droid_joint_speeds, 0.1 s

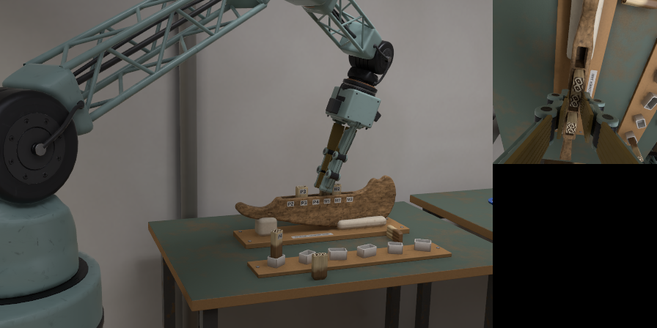R joints -36 62 55 11 79 -148, 754 603 142, -34 0 -94, 0 -100 1, 21. Torso joints 147. Base. Camera 88 -853 516, 29 93 -20, 96 -30 1

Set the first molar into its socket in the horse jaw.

[0.00, 0.00, 0.00, 0.00, 0.00, 0.00, 0.78, 0.000, 0.000, 0.000, 0.00]
